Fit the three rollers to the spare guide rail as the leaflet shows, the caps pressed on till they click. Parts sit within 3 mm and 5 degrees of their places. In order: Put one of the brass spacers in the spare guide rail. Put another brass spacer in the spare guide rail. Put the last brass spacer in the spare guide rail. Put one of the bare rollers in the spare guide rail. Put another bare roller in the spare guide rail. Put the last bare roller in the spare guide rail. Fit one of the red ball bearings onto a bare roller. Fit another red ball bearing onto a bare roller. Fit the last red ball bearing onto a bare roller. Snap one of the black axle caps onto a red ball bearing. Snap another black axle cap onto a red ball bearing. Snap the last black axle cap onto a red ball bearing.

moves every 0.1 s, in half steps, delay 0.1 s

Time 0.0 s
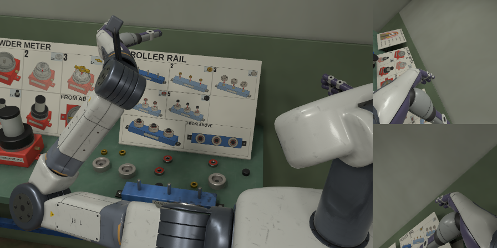C534 R580614453414496551550469581096t515488623i521606624m504606625r487607622l472604602e645695382 L471577457546496589589499454096t515512623i521394624m504394625r487393622l472396602e427648392

hold
B500495505
B500482517
B500467532
B499454543
B497449548
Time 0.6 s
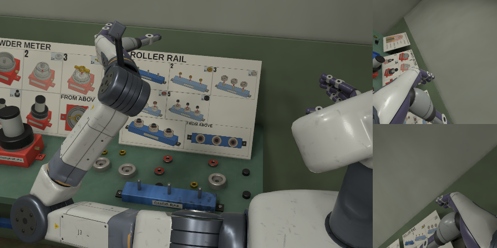C534 R583614453409496542541469586096t515488623i521606624m504606625r487607622l472604602e653695388 L474577445537496593593499463096t515512623i521394624m504394625r487393622l472396602e435648379

B495451546
B495461537
B496476524
hold
hold
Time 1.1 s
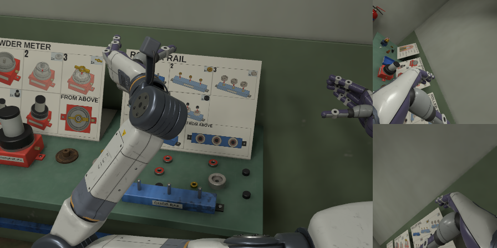C534 R586614451406496533532469590096t515488623i521606624m504606625r487607622l472604602e663695395 L478577433527496596596499473096t515512623i521394624m504394625r487393622l472396602e447648360

hold
hold
hold
hold
hold
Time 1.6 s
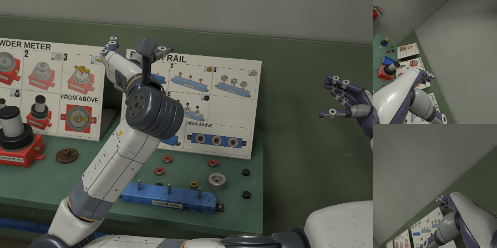C534 R585614451406496533533469589096t515488623i521606624m504606625r487607622l472604602e662695394 L477577433528496596596499472096t515512623i521394624m504394625r487393622l472396602e447648361

hold
hold
hold
hold
Lm500503500
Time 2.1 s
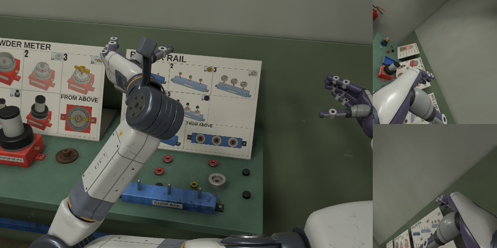C534 R585614451406496533533469589096t515488623i521606624m504606625r487607622l472604602e663695394 L477577433528496596596499472096t515512623i521394624m504394625r487393622l472396602e447648361

Li498500500m500520498r500513502l500503502
Li496500500m500547483r501546492l502524507
Li495500500m502555459r502561468l506556494
Lm503539454r502549450l507560465
Li498500500m502515468r502521458l504537454
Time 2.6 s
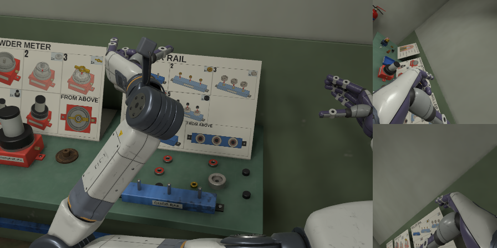C534 R585614451406496533532469589096t515488623i521606624m504606625r487607622l472604602e663695394 L477577433528496596596499472072t515512623i516396624m506456582r490459582l478460584e447648361

Ll501508467
Lm500500496l500499486
Lt500498501i500502501r500499495l501499495
L503504518497500510500t500488501i500511501l501500497
L505508541491502523500
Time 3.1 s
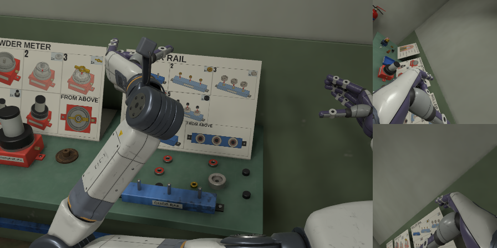C534 R585614451406496533532469589096t515488623i521606624m504606625r487607622l472604602e663695394 L477578435528498596596501472067t515510624i516399625m506456574r490460567l479461560e447648361

L505514556484502531500t500487501i500513497
L501518561483502533500i500513488
L498524561484502534500t500497498i500514483
L494530560483502533500t500494493i501511487
L488536561480500533500t500490485i501510494
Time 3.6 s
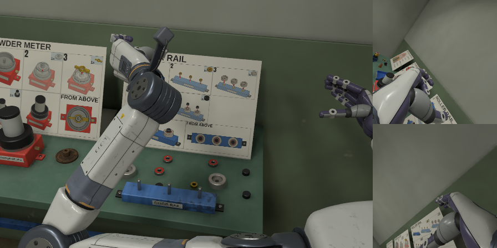C534 R585614451406496533533469589096t515488623i521606624m504606625r487607622l472604602e663695394 L477584450527521594592525468040t516494623i516422609m506456574r490460567l479461560e445642359

L484540560480500533500t500490484i501508499
L479546559481500531500t501490488
L475550555480498530500t501490495
L468556554477496530500t500499500i501504499r500500499
L465558551475496529500t499503500i500501500
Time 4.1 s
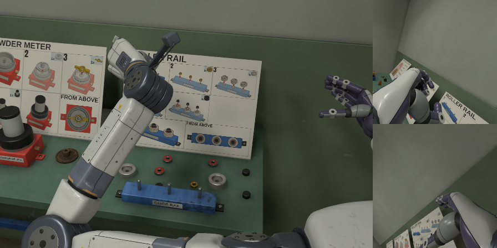C534 R585614451406496533533469589096t515488623i521606624m504606625r487607622l472604602e663695394 L470599467515547587581545462021t516480608i517432608m506456574r490460566l479461560e446642363

L459562549475498526500t500498499
L457564545475498526500e500498503
L452570541474496525500t501495499i500499500
L449572538472494524500t501499500
L446576536469494521500t501498500
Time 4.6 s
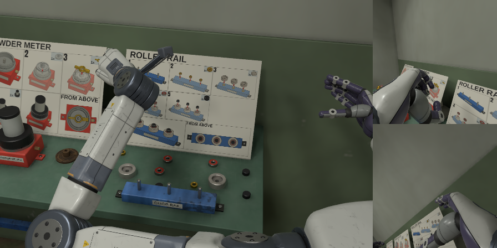C534 R585614451406496533533469589096t515488623i521606624m504606625r487607622l472604602e663695394 L457618478499569572571551452019t517477606i517431608m506456574r490460566l479461560e447643365

L444576532468494520500
L446578527467494517500t500499500
L448578524467494514500
L451578521465492510500
L455578517464492509500
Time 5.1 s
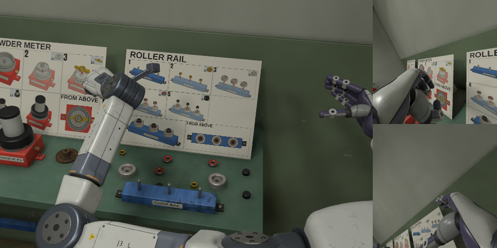C534 R585614451406496533533469589096t515488623i521606624m504606625r487607622l472604602e663695394 L443638483487586550568545441017t517476606i517431608m506456574r490460566l479461560e449645371

L461578515463492503500
L470578511464492499500
L479578509464494493500e519502537
L489578507464494490500e520500538
L497582503468494486500
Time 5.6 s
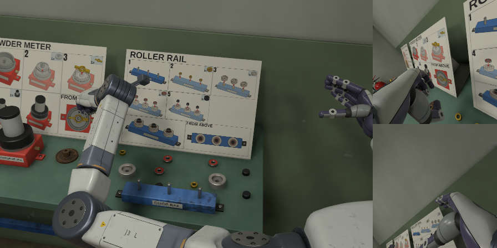C534 R585614451406496533533469589096t515488623i521606624m504606625r487607622l472604602e663695395 L436661484489598515573519434017t517476606i517431608m506456574r490460566l479461560e454646381

L504590501470494483500
L506580500477496483500
L504562498485498487500
L501536498494498492500
L498512499
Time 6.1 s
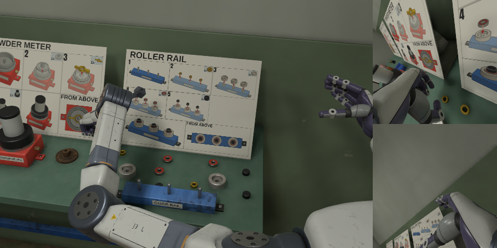C534 R585614451406496533533469589096t515488623i521606624m504606625r487607622l472604602e662695395 L438677484500600500575500434017t517476606i517431608m506456574r490460566l479461560e459650386

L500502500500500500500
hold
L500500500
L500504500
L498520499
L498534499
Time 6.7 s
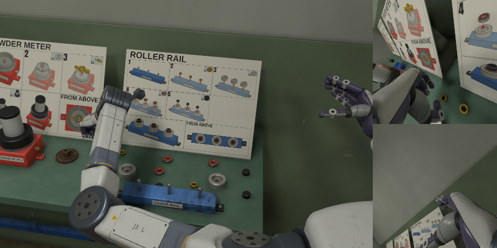C534 R585614451406496533532469589096t515488623i521606624m504606625r487607622l472604602e663695395 L438679484500600500575500434017t517476606i517431608m506456574r490460566l479461560e459651386

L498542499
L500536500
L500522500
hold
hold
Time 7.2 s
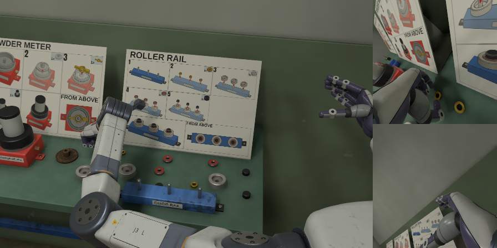C534 R585614451406496533532469589096t515488623i521606624m504606625r487607622l472604602e663695395 L437686483500600500575500434017t517476606i517431608m506456574r490460566l479461560e459653385

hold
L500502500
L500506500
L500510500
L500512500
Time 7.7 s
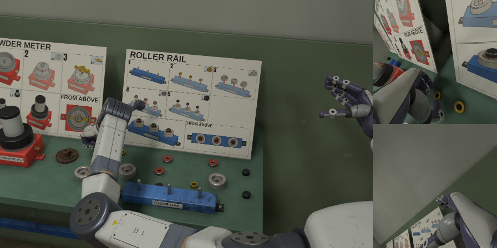C534 R585614451406496533532469589096t515488623i521606624m504606625r487607622l472604602e663695395 L437688483500600500575500434017t517476606i517431608m506456574r490460566l479461560e459654385

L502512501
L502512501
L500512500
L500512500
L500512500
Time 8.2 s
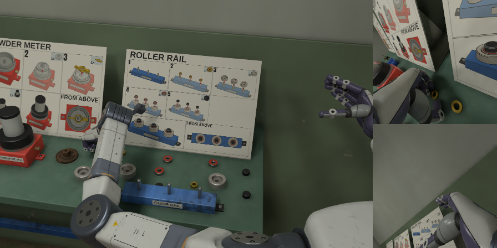C534 R585614451406496533532469589096t515488623i521606624m504606625r487607622l472604602e663695395 L437690484500600501575501434017t517476606i517431607m506456574r490460566l479461560e459655384

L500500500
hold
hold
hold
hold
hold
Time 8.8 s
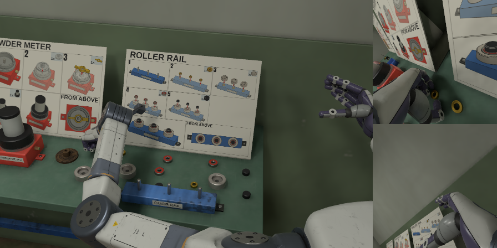C534 R585614451406496533532469589096t515488623i521606624m504606625r487607622l472604602e663695395 L437690484500600500575500434017t517476606i517431608m506456574r490460566l479461560e459655385

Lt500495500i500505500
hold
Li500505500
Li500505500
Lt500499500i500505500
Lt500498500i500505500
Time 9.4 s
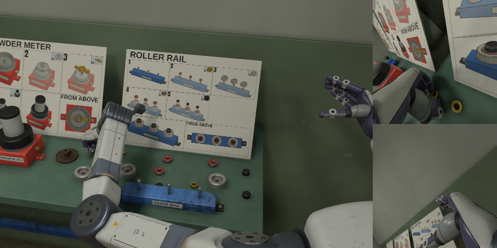C534 R585614451406496533532469589096t515488623i521606624m504606625r487607622l472604602e663695395 L437690484500600500575500434009t517471607i518438608m506456574r490460566l479461560e459655385

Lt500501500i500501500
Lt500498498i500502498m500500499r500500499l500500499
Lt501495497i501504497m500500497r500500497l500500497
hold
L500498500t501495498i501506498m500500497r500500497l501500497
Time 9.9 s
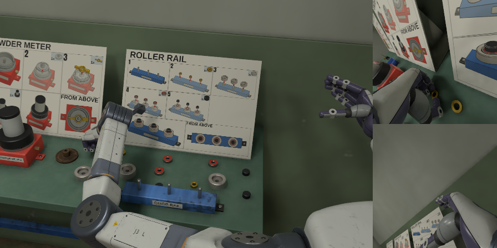C534 R585614451406496533532469589096t515488623i521606624m504606625r487607622l472604602e663695395 L437690484500600500575500434007t518469605i518439607m506456572r490460564l479461558e459655385

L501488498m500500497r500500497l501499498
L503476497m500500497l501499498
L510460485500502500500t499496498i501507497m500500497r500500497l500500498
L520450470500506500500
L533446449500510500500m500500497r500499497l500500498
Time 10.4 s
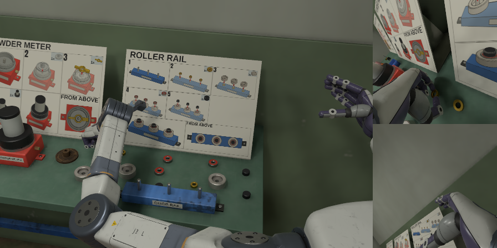C534 R585614451406496533532469589096t515488623i521606624m504606625r487607622l472604602e663695395 L439684481500600500575500433006t518468606i518438608m506456568r490460560l479460554e457653382

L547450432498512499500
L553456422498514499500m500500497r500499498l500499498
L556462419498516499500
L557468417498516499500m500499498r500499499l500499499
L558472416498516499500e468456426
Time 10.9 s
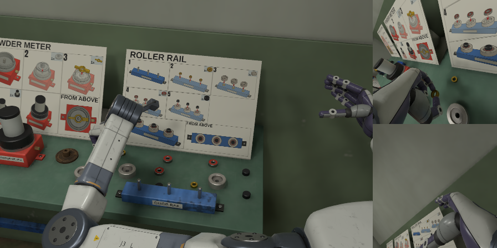C534 R585614451406496533532469589096t515488623i521606624m504606625r487607622l472604602e663695395 L453671461499600500565501424006t518468606i518438608m506456564r490459557l478459552e448648364

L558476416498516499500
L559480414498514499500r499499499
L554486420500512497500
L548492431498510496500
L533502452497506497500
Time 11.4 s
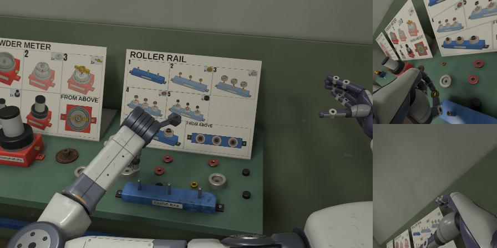C534 R585614451406496533532469589096t515488623i521606624m504606625r487607622l472604602e663695395 L467667441499600501556501417007t518468606i518438608m506455563r490458556l478459551e442633346

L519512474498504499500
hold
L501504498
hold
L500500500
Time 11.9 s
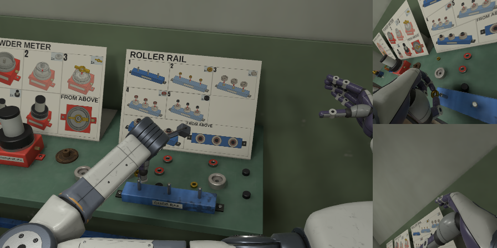C534 R585614451406496533532469589096t515488623i521606624m504606625r487607622l472604602e663695395 L470668436500600500554500416007t518468606i518438608m506455563r490458556l478459551e442630343

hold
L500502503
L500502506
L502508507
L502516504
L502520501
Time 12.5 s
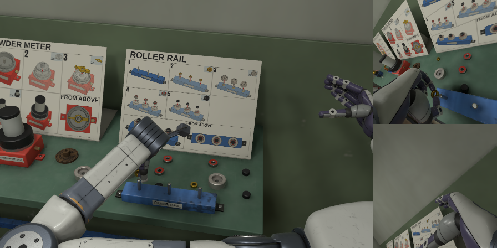C534 R585614451406496533532469589096t515488623i521606624m504606625r487607622l472604602e663695395 L471670437500600500554500416007t518468606i518438608m506455563r490458556l478459551e442632344

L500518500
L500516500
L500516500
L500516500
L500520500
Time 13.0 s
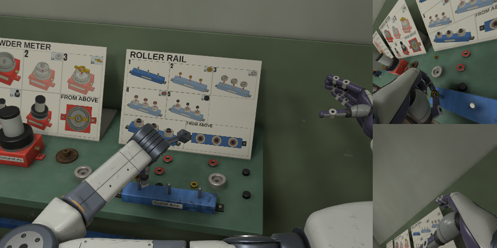C534 R585614451406496533532469589096t515488623i521606624m504606625r487607622l472604602e663695395 L471675437500600500554500416007t518468606i518438608m506455563r490458556l478459551e442632344

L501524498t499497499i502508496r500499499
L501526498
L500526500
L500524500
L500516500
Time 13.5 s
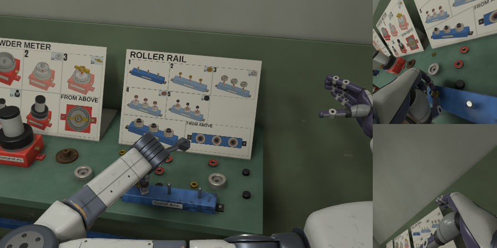C534 R585614451406496533532469589096t515488623i521606624m504606625r487607622l472604602e663695395 L470681437500600500554500416007t517469606i519439608m506455563r490457556l478459551e442632343

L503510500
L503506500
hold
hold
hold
